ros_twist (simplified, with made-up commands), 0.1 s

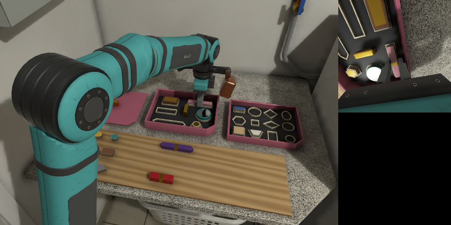R 689 -292 29, 0 0 -100, 99 -10 0, 22. Camera -86 -274 678, 73 10 -68, 11 -99 -2

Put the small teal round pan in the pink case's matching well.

twist: {linear: {x: 0.002, y: -0.003, z: 0.056}, angular: {x: 0.00, y: 0.00, z: 0.00}}
gripper: {position: 0.022}
